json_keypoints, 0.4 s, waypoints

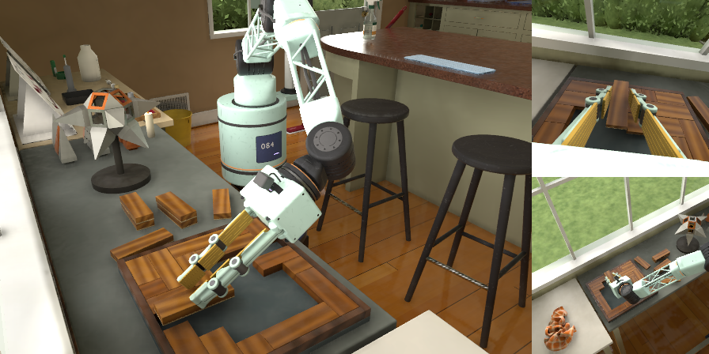R 978 -673 78, 0 -84 -54, -100 0 0, 43. Base. Camera 1561 -887 581, -77 47 -44, 53 85 -2
{"arm": {"points": [978.8, -572.8, 143.5, 1009.9, -673.5, 78.2, 946.8, -673.3, 78.2]}, "base": [0.0, 0.0, 0.000]}

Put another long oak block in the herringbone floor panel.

{"arm": {"points": [977.6, -573.3, 140.3, 1004.5, -674.0, 75.1, 950.6, -674.0, 75.0]}, "base": [-0.2, 0.0, 0.000]}
